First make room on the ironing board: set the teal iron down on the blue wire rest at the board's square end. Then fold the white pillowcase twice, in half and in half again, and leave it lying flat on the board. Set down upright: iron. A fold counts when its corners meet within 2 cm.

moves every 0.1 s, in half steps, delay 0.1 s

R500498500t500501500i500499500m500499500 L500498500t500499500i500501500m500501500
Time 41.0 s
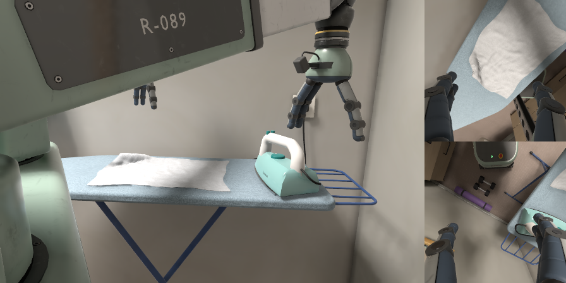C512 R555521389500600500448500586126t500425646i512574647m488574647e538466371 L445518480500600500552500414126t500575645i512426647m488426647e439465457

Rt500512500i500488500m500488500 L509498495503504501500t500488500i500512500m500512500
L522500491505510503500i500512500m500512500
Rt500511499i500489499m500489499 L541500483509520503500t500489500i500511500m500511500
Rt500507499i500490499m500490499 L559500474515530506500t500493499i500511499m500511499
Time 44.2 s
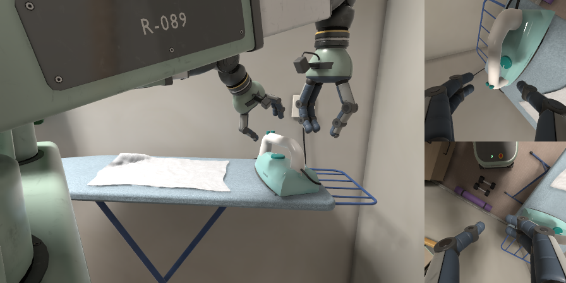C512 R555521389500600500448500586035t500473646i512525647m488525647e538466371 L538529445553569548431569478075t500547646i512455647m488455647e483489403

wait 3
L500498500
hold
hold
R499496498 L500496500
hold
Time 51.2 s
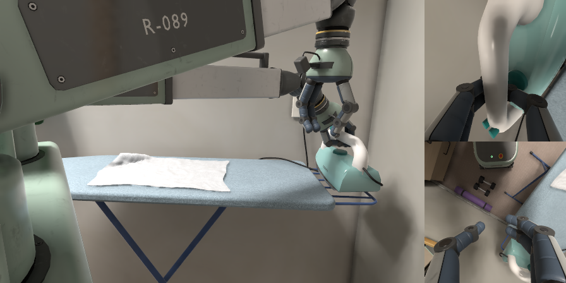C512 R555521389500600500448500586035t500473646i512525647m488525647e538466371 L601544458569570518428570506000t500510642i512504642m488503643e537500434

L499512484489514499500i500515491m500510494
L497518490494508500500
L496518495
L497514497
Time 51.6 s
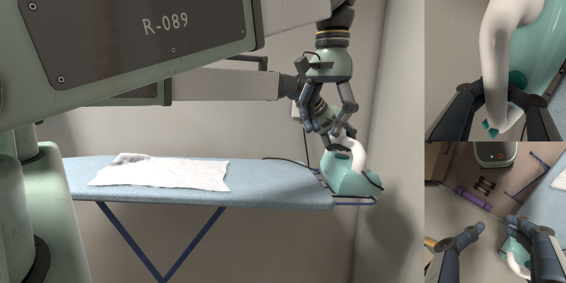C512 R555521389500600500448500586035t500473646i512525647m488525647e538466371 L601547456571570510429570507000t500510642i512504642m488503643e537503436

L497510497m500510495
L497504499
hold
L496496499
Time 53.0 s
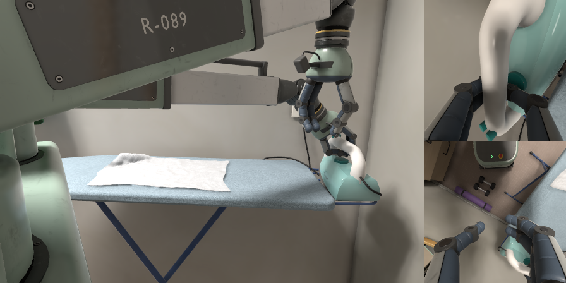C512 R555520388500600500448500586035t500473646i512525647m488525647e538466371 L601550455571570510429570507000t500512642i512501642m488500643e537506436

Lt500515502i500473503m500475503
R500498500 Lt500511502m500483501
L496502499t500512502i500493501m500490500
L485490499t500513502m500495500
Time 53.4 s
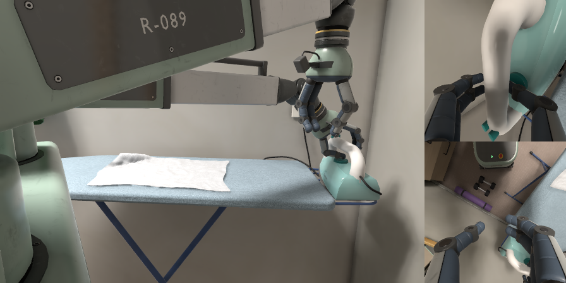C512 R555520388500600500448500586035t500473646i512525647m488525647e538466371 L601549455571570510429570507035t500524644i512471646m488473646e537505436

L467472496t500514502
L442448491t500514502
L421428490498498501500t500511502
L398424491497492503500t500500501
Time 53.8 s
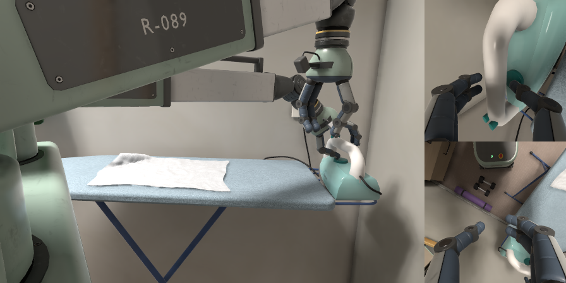C512 R555521389500600500448500586035t500473646i512525647m488525647e538466371 L597546455571570510429570507049t500536645i512470646m488470646e533502436

L381432497496484508500t500494500
L367454504494476513500t500493499
L360468510492470515500t500495499
L357480513491466518500
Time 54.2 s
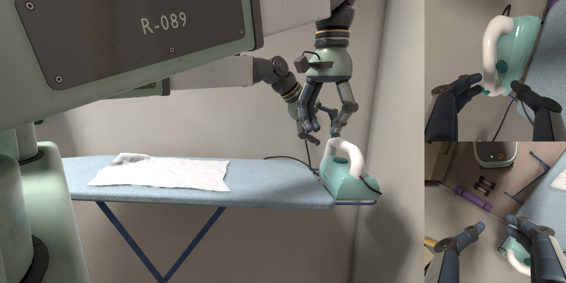C512 R555520388500600500448500586035t500473646i512525647m488525647e538466371 L580536454568572513427568500048t500534646i512470646m488469646e518492432

L356484516491464518500
L358486515491462518500
L358486515492462520500
L358488515492462520500
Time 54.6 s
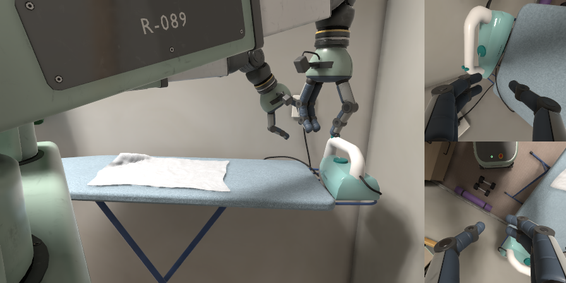C512 R555520389500600500448500586035t500473646i512525647m488525647e538466371 L554533457556580523422560480046t500532645i512470646m488469646e498486428

L356488516489462518500
L356490516489462518500
R499500503 L356494516489464516500
R490504516502504499500 L356496516489464516500
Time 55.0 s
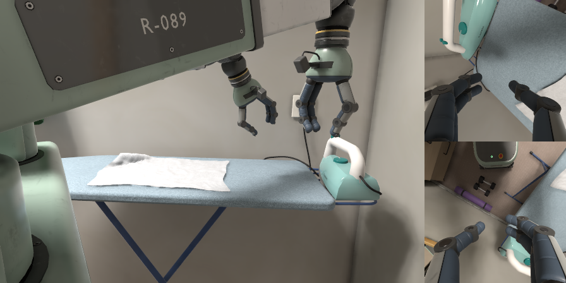C512 R555520389500600500448500586035t500473646i512525647m488525647e538466371 L531531460543586528423551461046t500532645i512470646m488469646e484482426

R478512535503508501500 L356500516486462515500
R463522561505514503500 L356504518486462515500
R451530581507520502500 L358508517486462515500
R442538599509524501500 L358512517485464513500
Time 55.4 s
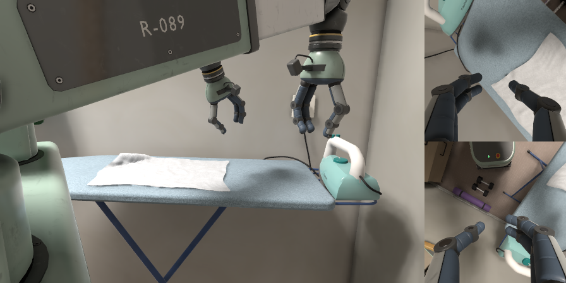C512 R552522393500600501451499587035t500473646i512525647m488525647e536467375 L510531462531590529428543445046t500532645i512470646m488469646e474481427

R434542608511526503500 L356514518483464514500
R432542613511526503500 L356516518483464512500
R430542613511526503500 L358520517482464510500
R430542613511526503500 L358522517482464510500
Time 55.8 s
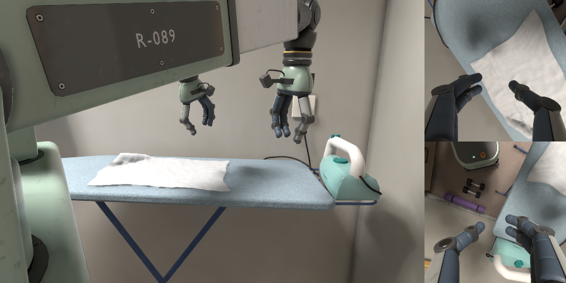C512 R543529410499600506464494593035t500473646i512525647m488525647e528473386 L487534465519595526438533428046t500532645i512470646m488469646e461481429

R430544613511526503500 L358526517482464508500
R430544613511526503500 L358528517482462508500
R432542613513526500500 L360532516482462508500
R432544613513526500500 L360532516481464506500
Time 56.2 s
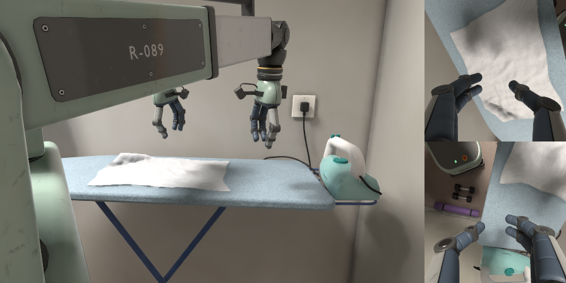C512 R530536430500599512479488597035t500473646i512525647m488525647e517480403 L462539468510598518455521413046t500532645i512470646m488469646e443484435

R432542613513526500500 L360532516481464506500
R430544613513528500500 L360532516481464506500
R431542611513526500500 L362534516481464506500
R435540603510524499500 L370532515483466506500
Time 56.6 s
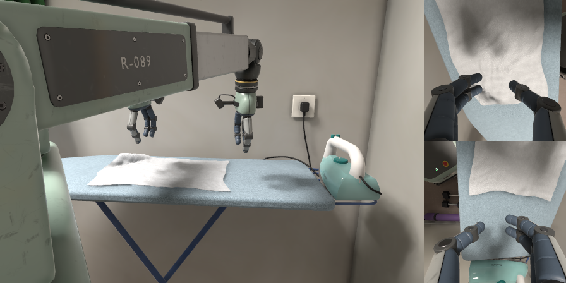C512 R519544449502598519494482598035t500473646i512525647m488525647e507487416 L439544471504599509473510404046t500532645i512470646m488469646e429487442

R444536592508522499500 L382528513485470507500
R456526571508518499500 L409520511489476506500
R468518550506512500500 L435514507491484505500
R482510529 L463508504494490502500
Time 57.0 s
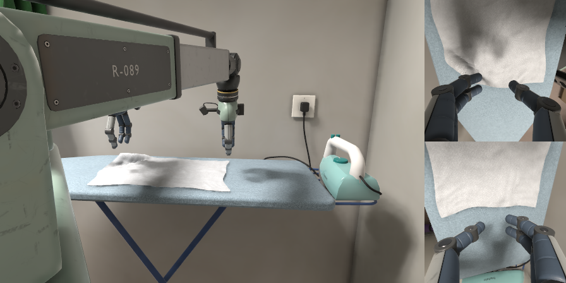C512 R511549462505597522504478597035t500473646i512525647m488525647e500491425 L422549473501600502487503401046t500532645i512470646m488469646e419490447

L481502500
hold
hold
hold
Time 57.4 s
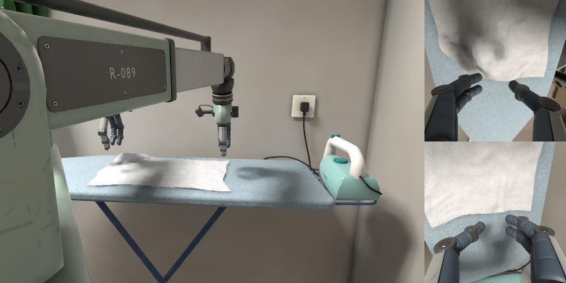C512 R509550466505597524507476597035t500473646i512525647m488525647e498492427 L418550473501600500492500400046t500532645i512470646m488469646e416491448

hold
L502498499
hold
R503498497 L504500501
L506500500
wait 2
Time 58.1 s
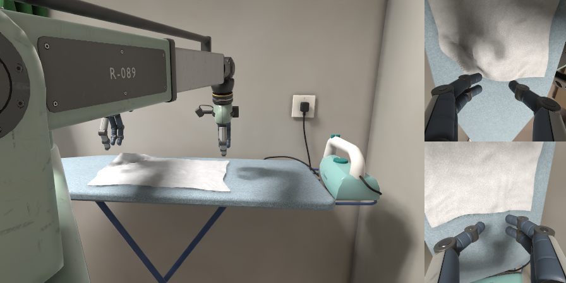C512 R509550466505597524507476597035t500473646i512525647m488525647e498492427 L418550474500600500492500400046t500532645i512470646m488469646e416491449

hold
Lt500499500i500501500m500501500
R497506497501502502500 L497508499t500495500i500505500m500505500
R492522496499502503500 L490524501
R487544494499500504500 L484544501t500499500i500500501m500500501
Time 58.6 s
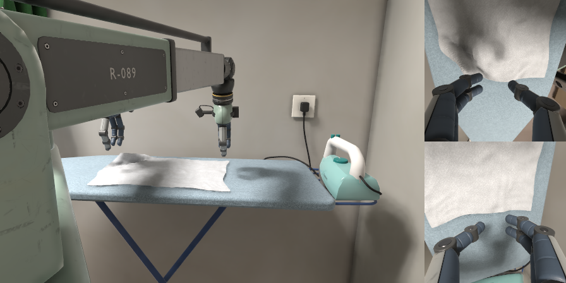C512 R509551466505597524507476597035t500473646i512525647m488525647e498492427 L418551474500600500492500400041t500530645i512472646m488472646e416491449

R485562492498500507500 L480564502t500492498i500505499m500505499
R487574494 L482572502t500499500i500501500m500501500
R492574496 L488564502t500493499i500506499m500506499
R497566497 L494550500t500502501i500500501m500500501
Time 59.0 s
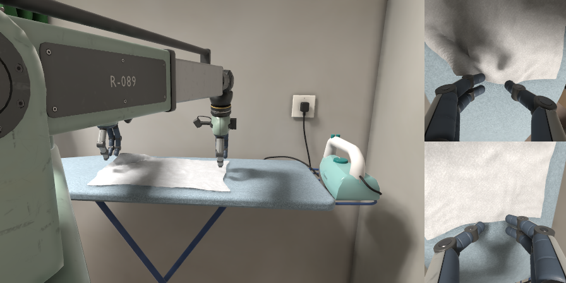C512 R506562465502597523508477597035t500473646i512525647m488525647e498502427 L415562474500600500492500400033t500525645i512475646m488475646e414500449

R499550498 L497536499m500499500
R499534498 L499526498
R500518500 L501514497i500499500m500499500
L502508499
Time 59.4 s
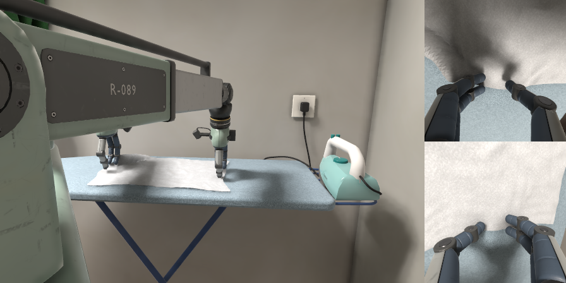C512 R506568464502597522508477597034t500475645i512525647m488525647e498507427 L414567474500600500492500400035t500526645i512475647m488475646e413504449

R501508502 L503506501
R503504501 L503504501
Rt500498501
R502502499
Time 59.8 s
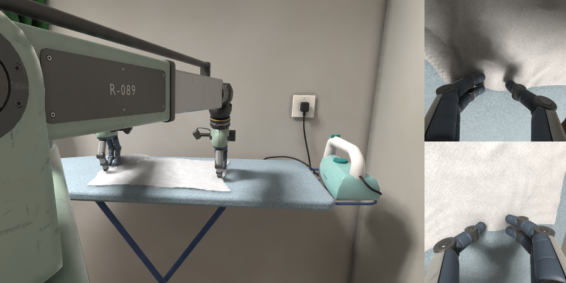C512 R506568464502598522508478597034t500475645i512525647m488525647e498507427 L414568474500600500492500400035t500527645i512475647m488475647e413505449

Rt500498502
Rt500497502
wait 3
Rt500496501 L502500499
hold
R502502499 L502502499
L502502499
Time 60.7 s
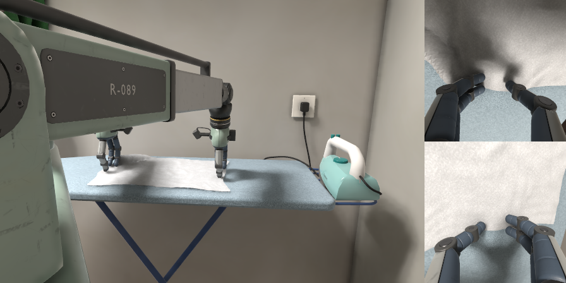C512 R506568464502597522508478597034t500474646i512525647m488525647e498507427 L414568474500600500492500400035t500527645i512475647m488475647e413505449

Rt500496501
hold
Rt500496501
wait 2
Rt500496501
Rt500495501 L499500498
hold
L501502497
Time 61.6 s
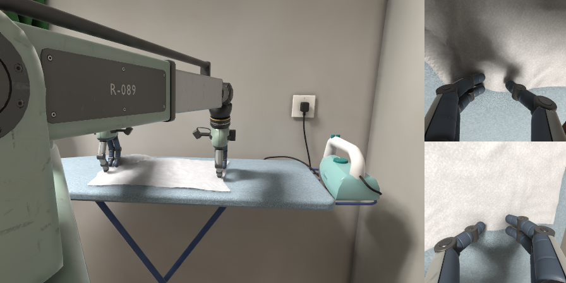C512 R506568465502597522508477597035t500474646i512525647m488525647e498507427 L414569474500600500492500400035t500527645i512475647m488475647e413506449

L502502499
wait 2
R501504496498500501500
R498504488494504502500 L501500497500504500500
R495506478488508502500 L499502498500508500500
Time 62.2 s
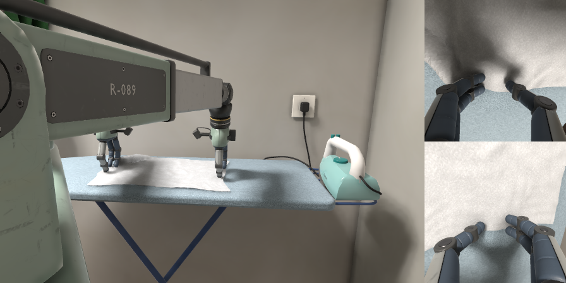C512 R506568465502597522508477597035t500474645i512525647m488525647e498507427 L414569474500600500492500400035t500527645i512475647m488475646e413506449

R493508466480512504500 L499502496501512502500
R491508459476514504500 L499502496501514502500
R489508455474516504500t500494501 L499502496501516502500
R489506455476516504500 L497502497498516501500
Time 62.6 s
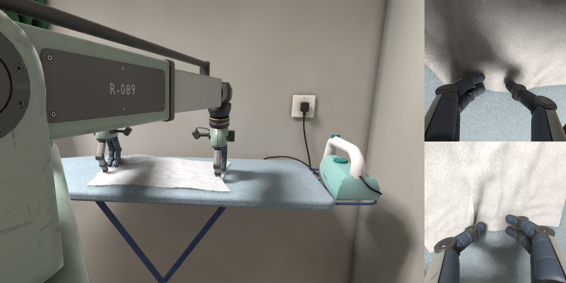C512 R505568461502599514513486598034t500475645i512525647m488525647e497507428 L414569474500600500487500401035t500527645i512474647m488475646e413506449

R492504463478514505500t500493501 L497502497498514501500
R494504470484510503500 L499502496498510501500
R498502480
Rt500496501 L499502498500504500500
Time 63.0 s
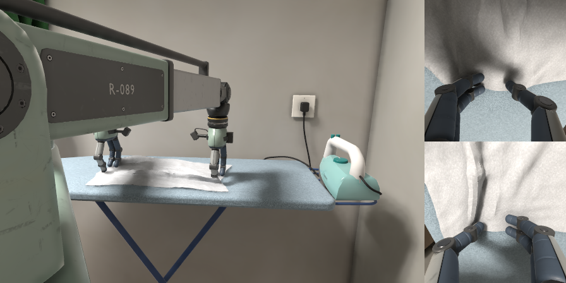C512 R503569455500600502521498598036t500472645i512525647m488525647e496507429 L414569474500600500479500402036t500527645i512473647m488475646e413506449

Rt500498501i500499500m500499500 Li500503499
R501502497t500505499i500496499m500496499
R501502497498500501500t500509498i500494499m500493499 L501502497
Rt500510497i500493498m500492498 Li500501500
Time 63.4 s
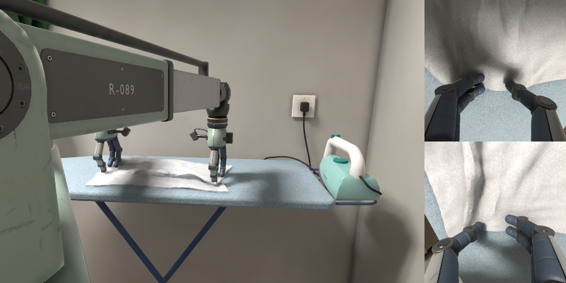C512 R503569453500600501522499598035t500472645i512524646m488525646e496507429 L413569474500600500478500403035t500526645i512475646m488474646e413506449

Rt500506499i500495499m500494499 Li500500501
Li500499501
Rt500499501i500499501m500499501
Ri500500501
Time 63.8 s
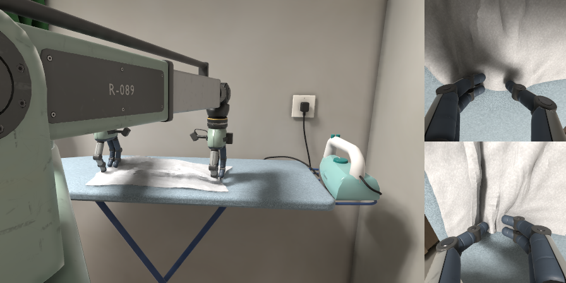C512 R503569453500600500522500598022t500479644i512519646m488519646e496507429 L413569474500600500478500403034t500526645i512475647m488474646e413506449

Rt500498501
hold
R502502499
R502504499
Li500498500m500500501
L502504499
Rm500501501 Lt500501501
hold
Ri500501501
Li500500501
Li500501500
Lt500502500
L502496499
L502490499
L502484499
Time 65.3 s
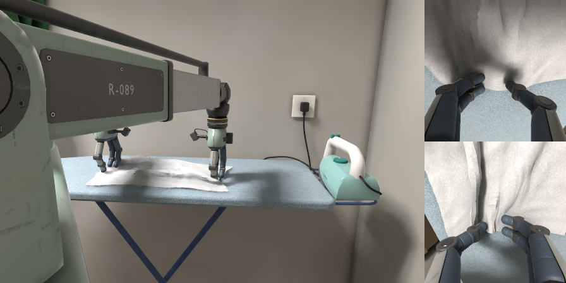C512 R503569453500600500522500598023t500478645i512518646m488518646e496507429 L413569474500600500478500403036t500527646i512474647m488474647e413506449

L501482502t500499500
L501486504m500500499
L502494506
L502504508
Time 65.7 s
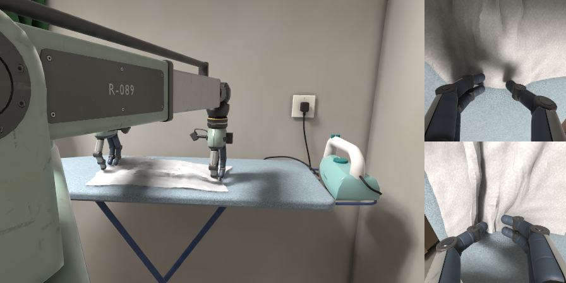C512 R503569453500600500522500598023t500478645i512518646m488518646e496507429 L413567474500600500478500403035t500527646i512475647m488475647e413504449

L504512505
L503516501
L502512499
hold
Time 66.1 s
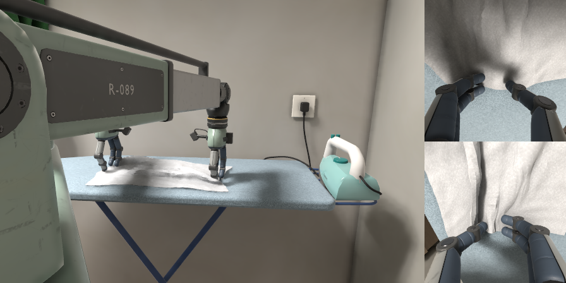C512 R503569453500600500522500598023t500478645i512518646m488518646e496507429 L414569475500600500478500403035t500527646i512475647m488474646e413505450

hold
hold
hold
R501506497 L502502499
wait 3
R502504499t500503499i500498499m500498499 Lt500495500i500505500m500505500
Rt500513496i500491497m500491497 L502504499
Rt500522491i500483494m500483494 Lt500495500
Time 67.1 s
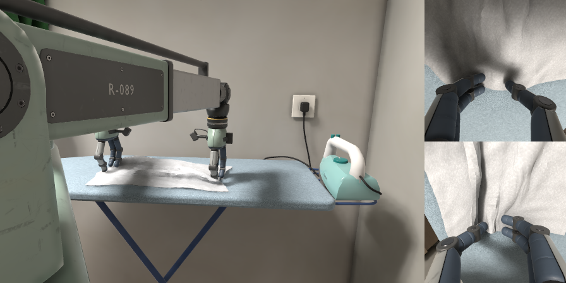C512 R503569453500600500522500598018t500482644i512517645m488517645e496507429 L414569475500600500478500403031t500525646i512477647m488477646e413506450

R501504497t500525488i500480492m500480492 L502502499t500494500i500505500m500505500
Rt500518490i500483493m500483493 Lt500499500i500505500m500505500
R502502499t500513494i500487495m500487495 Li500505500
R502504499 Li500505500m500505500
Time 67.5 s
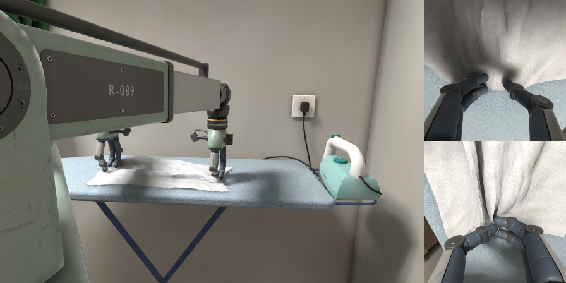C512 R503570453500600500522500598000t500496639i512505642m488505642e496508429 L414569475500600500477500403025t500524646i512482647m488481646e413506450

R502506499t500514494i500487495m500487495 Li500505500m500505500
R502508499t500514493 Li500505500m500505500
Rt500515492i500486494m500486494 Li500505500m500505500
R502508499 Li500505500m500505500
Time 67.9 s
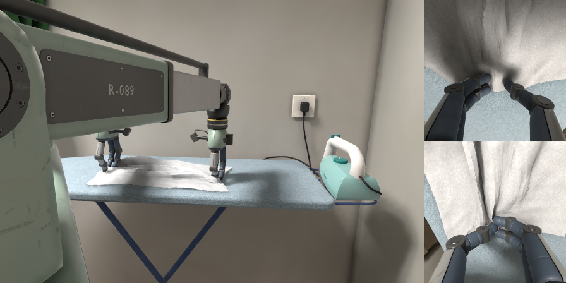C512 R503570453500600500522500598000t500496640i512505643m488505643e496508429 L414569475500600500477500403020t500524646i512486647m488486647e413506450

R502506499i500486493 L500504500i500506500m500505500
Rt500516491m500486493 Li500506500m500505500
Ri500485493 Li500506500m500505500
Li500506500m500505500
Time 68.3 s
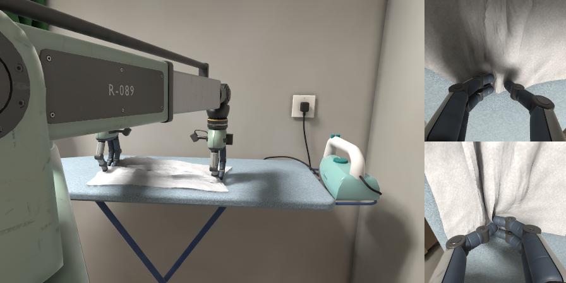C512 R503570453500600500522500598000t500496640i512505643m488505643e496508429 L414569475500600500478500403016t500524646i512491647m488491647e413506450

R502504499 Li500506500m500505500
Rm500485493 L501502497i500506500m500506500
Li500501500m500506500
R502506499 L501504497t500491497i500507497m500506497
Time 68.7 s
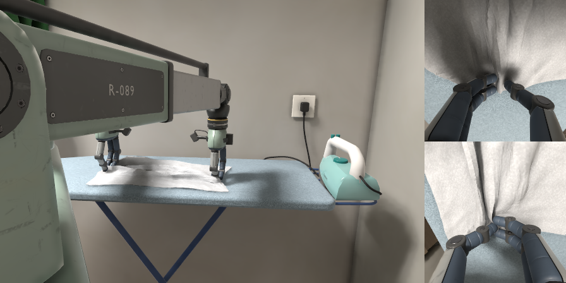C512 R503570453500600500522500598000t500496640i512504643m488504643e496508429 L414569475500600500478500403011t500524646i512495647m488496647e413506450

Lt500479492i500515492m500513492
Rt500517491 Lt500471486i500522487m500519488
R501504497 Lt500476488i500519489m500517490
hold
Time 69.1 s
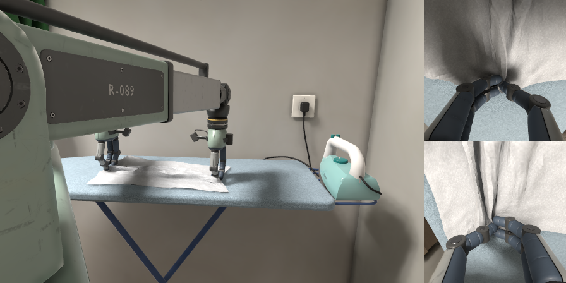C512 R503570453500600500522500598000t500496640i512504644m488504643e496508429 L414570475500600500478500403000t500514643i512503644m488502644e413506450

L502500499
Rt500517490i500484492m500484492 L502502499
R502506499
hold
hold
L502504499
R502504499
hold
hold
R502506499
L502502499
hold
hold
R502504499 L502504499
hold
hold
R502506499
L502502499
hold
hold
R502504499 L502504499
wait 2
R503486501502502499500 L504486507
R506468504504502499500 L508466512500502500500
R509446508506504498500 L514444523
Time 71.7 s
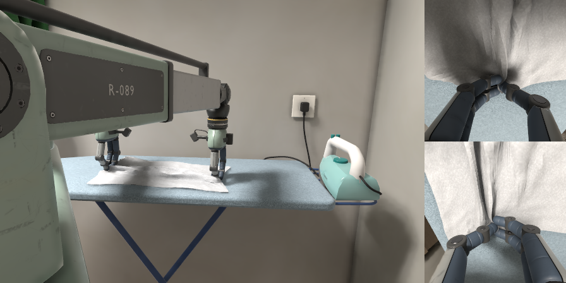C512 R503570453500600500522500597000t500496641i512504644m488505644e496507429 L414570475500600500477500403000t500514643i512503644m488502644e413506450

R511432509508506498500 L518430530502504499500
R514426512510510497500 L526426542504508499500
R518428517513512496500 L533426555506512498500
R519430521515516495500 L538428565508516498500
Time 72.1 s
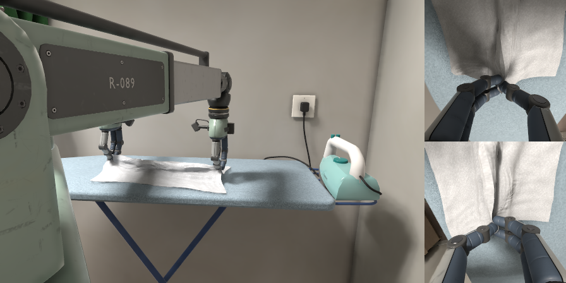C512 R505559455502600504526495596000t500496641i512504644m488504644e497497428 L417559481500600501475501403000t500514643i512503644m488502644e416497456

R523432524517518494500 L541430575508518498500
R523432526519518494500t500518490 L544432578510520497500
R526434527518518492500 L547432579510520497500
R526434527518518492500 L547434579510520497500
